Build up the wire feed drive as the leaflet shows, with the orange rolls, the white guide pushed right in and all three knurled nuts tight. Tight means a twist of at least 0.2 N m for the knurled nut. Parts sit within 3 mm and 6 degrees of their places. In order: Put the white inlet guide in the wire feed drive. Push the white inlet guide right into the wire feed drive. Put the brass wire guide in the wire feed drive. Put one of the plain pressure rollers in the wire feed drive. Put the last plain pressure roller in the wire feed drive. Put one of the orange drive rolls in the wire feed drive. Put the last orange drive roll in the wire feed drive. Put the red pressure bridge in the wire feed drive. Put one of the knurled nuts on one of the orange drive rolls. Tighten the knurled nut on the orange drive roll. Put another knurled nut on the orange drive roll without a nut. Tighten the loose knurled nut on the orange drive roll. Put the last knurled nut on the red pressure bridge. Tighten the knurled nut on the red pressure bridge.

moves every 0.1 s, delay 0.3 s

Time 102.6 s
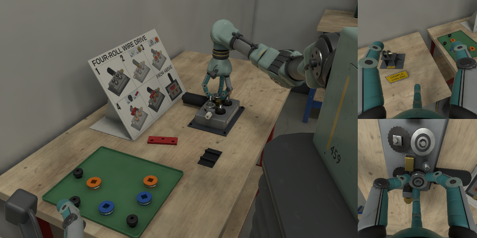C531 R535636524500600500437500578033t500475646i526512645m482507645e577588469 L453579302434547558546465581142t500582647i571459647m429459647e516574206

R501500499
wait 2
R502499501
R503499501
R503498500m507495497
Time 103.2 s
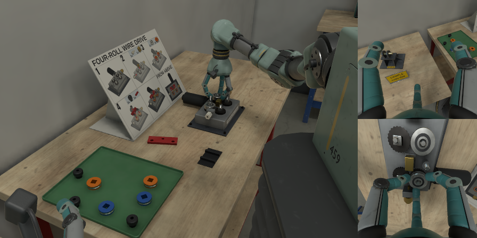C531 R535636524500600500438500578033t500475646i526512645m482507645e577588469 L452579302434547558546465582142t500582647i571459647m429459647e516574206

R503497500
R502498499
R502499499
R502500499
R502501499
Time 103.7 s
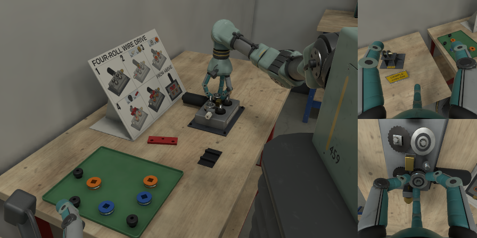C531 R535636524499600500438500578033t500475646i526512645m482508645e578588469 L452579302434547558546465582142t500582647i571459647m429459647e516574206

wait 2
R504500499
R505499498
Rt501517492m506494497
hold
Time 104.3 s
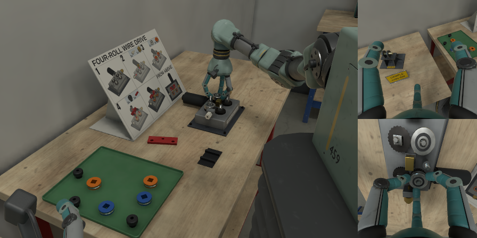C531 R535636524499600500438499578033t500475646i526512645m482508645e578588469 L452579302434547558546465582142t500582647i571459647m429459647e516574206

R503498498
R502499498t501516492i480486490m505492496
R501500498
hold
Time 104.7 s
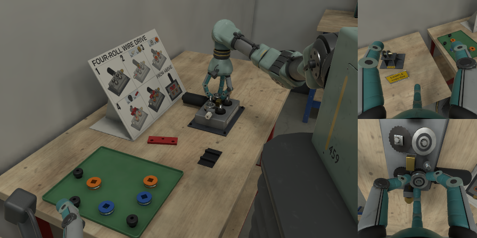C531 R535636524499600500438499578033t500476645i527512645m483509645e579589469 L452579302434547558546465582142t500582647i571459647m429459647e516574206

R502501499
hold
R503500498t501515493
R503499497
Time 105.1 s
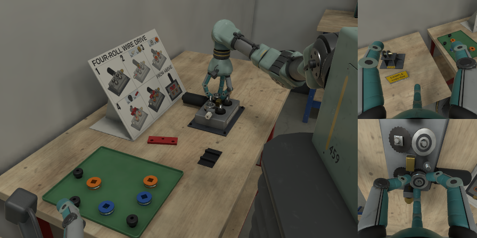C531 R535636524499600500438499578033t500477645i526514645m482509645e579589469 L452579302434547558546465582142t500582647i571459647m429459647e516574206

R502499497
R501500498
R501501498
hold
R501502498
